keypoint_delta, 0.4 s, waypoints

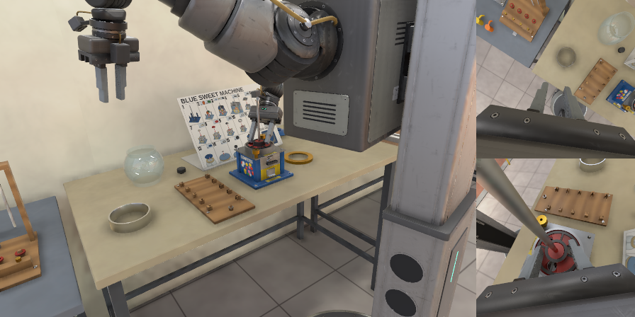R 50 359 1054, -31 74 -59, -89 0 46, 51. L -282 114 695, -20 98 8, 59 5 80, 30. Base. Camera 497, -2 37 93, 100 7 0

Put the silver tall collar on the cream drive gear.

R509475516499501501500501502 L486533512494497502498498518 B500500500
